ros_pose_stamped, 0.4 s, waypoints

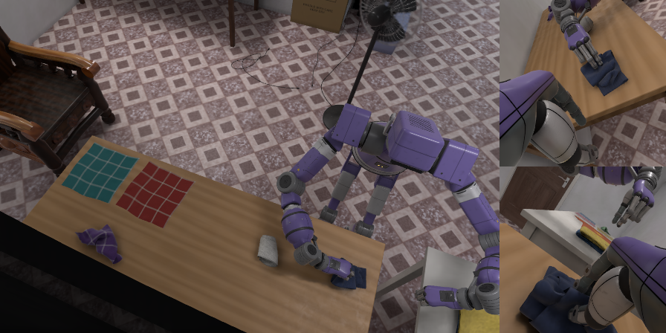R 505 11 840, -6 42 -91, -13 90 42, 7, tips 15 30 125, 25 51 126, 7 52 126, -10 43 56. L 504 272 952, -1 0 -100, -26 97 0, 17, tips 15 -24 124, 15 -69 125, 7 -44 74, -10 -40 66. Base. Camera 964 -211 2184, -47 -21 -86, -43 90 1
right_pose: {position: {x: 0.5050, y: 0.0106, z: 0.8403}, orientation: {x: 0.069, y: -0.974, z: -0.214, w: 0.016}}
right_gripper: {position: 0.0071}
right_thumb: {thumb_x: 0.0148, thumb_y: 0.0296, thumb_z: 0.1253}
right_index: {index_x: 0.0249, index_y: 0.0510, index_z: 0.1258}
right_middle: {middle_x: 0.0068, middle_y: 0.0523, middle_z: 0.1264}
right_ring: {ring_x: -0.0099, ring_y: 0.0427, ring_z: 0.0561}
left_pose: {position: {x: 0.5038, y: 0.2719, z: 0.9524}, orientation: {x: 0.130, y: -0.992, z: 0.001, w: 0.003}}
left_gripper: {position: 0.0173}
left_thumb: {thumb_x: 0.0150, thumb_y: -0.0244, thumb_z: 0.1244}
left_index: {index_x: 0.0150, index_y: -0.0694, index_z: 0.1252}
left_middle: {middle_x: 0.0065, middle_y: -0.0440, middle_z: 0.0739}
left_ring: {ring_x: -0.0099, ring_y: -0.0400, ring_z: 0.0658}
base: {forward: 0.0000, left: 0.0000, turn_left: 0.000}

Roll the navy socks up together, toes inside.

right_pose: {position: {x: 0.5061, y: 0.0095, z: 0.8401}, orientation: {x: 0.070, y: -0.977, z: -0.201, w: 0.013}}
right_gripper: {position: 0.0000}
right_thumb: {thumb_x: 0.0158, thumb_y: 0.0469, thumb_z: 0.1205}
right_index: {index_x: 0.0225, index_y: 0.0441, index_z: 0.1233}
right_middle: {middle_x: 0.0058, middle_y: 0.0444, middle_z: 0.1224}
right_ring: {ring_x: -0.0098, ring_y: 0.0427, ring_z: 0.0561}
left_pose: {position: {x: 0.5041, y: 0.2717, z: 0.9523}, orientation: {x: 0.133, y: -0.991, z: -0.001, w: 0.005}}
left_gripper: {position: 0.0181}
left_thumb: {thumb_x: 0.0148, thumb_y: -0.0237, thumb_z: 0.1244}
left_index: {index_x: 0.0149, index_y: -0.0699, index_z: 0.1248}
left_middle: {middle_x: 0.0062, middle_y: -0.0445, middle_z: 0.0740}
left_ring: {ring_x: -0.0099, ring_y: -0.0400, ring_z: 0.0659}
base: {forward: 0.0000, left: 0.0005, turn_left: 0.000}
